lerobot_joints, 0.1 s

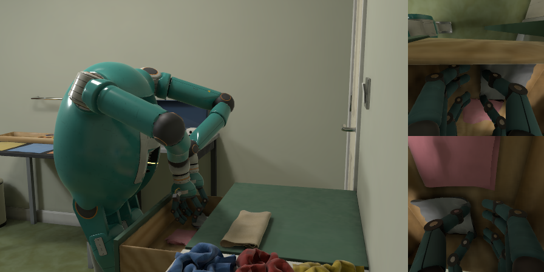R joints 76 34 -106 118 47 -60 -66, 279 -39 726, 11 13 -99, -99 1 -11, 22, tips 0 -20 145, 12 19 146, -12 19 146. L joints 78 32 -107 117 -131 62 115, 278 38 727, 11 -10 -99, 99 0 11, 21, tips 0 20 145, 12 -19 147, -12 -18 147. Torso joints 487. Base. Camera 758 -1509 1299, -27 95 -17, 96 27 -1
{"right_j1.pos": 76.0, "right_j2.pos": 34.0, "right_j3.pos": -105.6, "right_j4.pos": 117.8, "right_j5.pos": 47.0, "right_j6.pos": -60.1, "right_j7.pos": -65.7, "right_grip.pos": 17, "right_thumb_x.pos": 0.0, "right_thumb_y.pos": -20.1, "right_thumb_z.pos": 145.3, "right_index_x.pos": 11.5, "right_index_y.pos": 18.8, "right_index_z.pos": 146.4, "right_middle_x.pos": -11.5, "right_middle_y.pos": 18.9, "right_middle_z.pos": 146.3, "left_j1.pos": 77.7, "left_j2.pos": 32.0, "left_j3.pos": -106.5, "left_j4.pos": 117.2, "left_j5.pos": -131.4, "left_j6.pos": 61.7, "left_j7.pos": 114.8, "left_grip.pos": 17, "left_thumb_x.pos": 0.0, "left_thumb_y.pos": 19.8, "left_thumb_z.pos": 145.3, "left_index_x.pos": 11.5, "left_index_y.pos": -18.7, "left_index_z.pos": 146.7, "left_middle_x.pos": -11.5, "left_middle_y.pos": -18.4, "left_middle_z.pos": 146.8, "t1.pos": 487.2, "forward.pos": 0.0, "left.pos": 0.0, "turn_left.pos": 0.0}

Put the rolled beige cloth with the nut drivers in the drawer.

{"right_j1.pos": 76.5, "right_j2.pos": 34.3, "right_j3.pos": -105.4, "right_j4.pos": 118.5, "right_j5.pos": 47.5, "right_j6.pos": -60.4, "right_j7.pos": -65.6, "right_grip.pos": 17, "right_thumb_x.pos": 0.0, "right_thumb_y.pos": -20.1, "right_thumb_z.pos": 145.2, "right_index_x.pos": 11.5, "right_index_y.pos": 19.4, "right_index_z.pos": 146.6, "right_middle_x.pos": -11.5, "right_middle_y.pos": 19.9, "right_middle_z.pos": 146.4, "left_j1.pos": 78.2, "left_j2.pos": 32.3, "left_j3.pos": -106.2, "left_j4.pos": 117.5, "left_j5.pos": -130.3, "left_j6.pos": 61.6, "left_j7.pos": 114.3, "left_grip.pos": 17, "left_thumb_x.pos": 0.0, "left_thumb_y.pos": 19.6, "left_thumb_z.pos": 145.3, "left_index_x.pos": 11.5, "left_index_y.pos": -19.2, "left_index_z.pos": 147.0, "left_middle_x.pos": -11.5, "left_middle_y.pos": -19.1, "left_middle_z.pos": 147.0, "t1.pos": 487.2, "forward.pos": 0.1, "left.pos": 0.0, "turn_left.pos": 0.0}
